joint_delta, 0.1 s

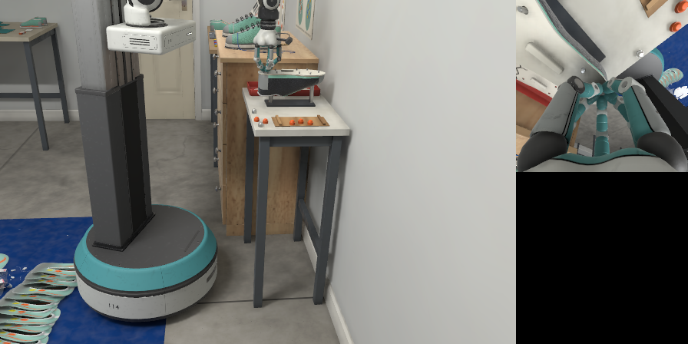R joints -29 26 121 1 33 -166, 453 223 970, 0 0 -100, -97 -24 0, 5, tips 0 -10 143, 11 -3 144, 6 9 144, -6 9 144, -12 -4 144. Torso joints 772. Camera 830 -1531 1379, -20 88 -43, 97 23 3

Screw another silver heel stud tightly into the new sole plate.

R499500503498493723503t500515490i475508480m485478479r516479480l526508480
